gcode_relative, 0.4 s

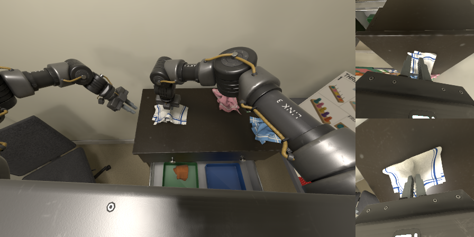R 573 62 462, 26 -4 -96, -15 -99 0, 8. L 539 253 476, -3 -57 -82, 98 -18 8, 18. Base. Camera 120 3 1052, 54 2 -84, 4 -100 0

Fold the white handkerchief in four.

T1 G91 G1 X-5.6 Y-0.5 Z39.1 A0.0 B0.0 C0.0 S4.3
